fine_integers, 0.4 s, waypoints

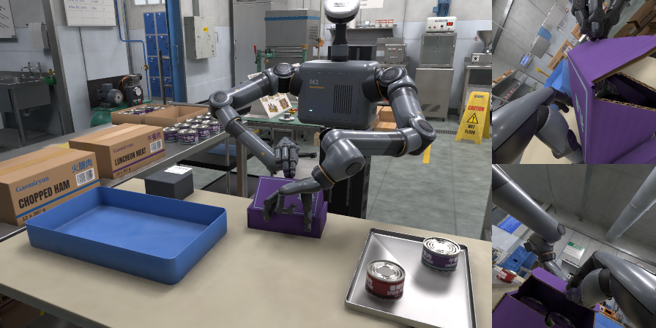R 576 45 976, 77 39 -51, 51 11 85, 0, tips 16 39 124, 24 50 125, 6 48 124, -13 41 63. L 718 106 900, 26 -11 -96, -24 95 -17, 91, tips 16 7 124, 28 -100 125, 6 -100 125, -13 -40 67. Base. Camera 1543 490 1371, -80 -50 -32, -52 85 -2
57619,4519,97563,13841,19521,12066,0,1638,3949,12385,2374,5016,12482,560,4819,12369,-1326,4100,6260,71780,10599,90038,-3901,28621,-2068,9050,1597,680,12357,2849,-10038,12467,560,-10002,12453,-1310,-4017,6679,0,0,0

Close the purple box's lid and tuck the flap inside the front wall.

58546,4613,96405,13865,19508,12067,14,1739,4727,12142,2384,4619,12345,560,4611,12280,-1319,4131,6195,71678,10490,89896,-3852,28639,-2054,8918,1897,580,12357,2850,-9943,12466,560,-9996,12455,-1311,-4016,6688,11,0,-3
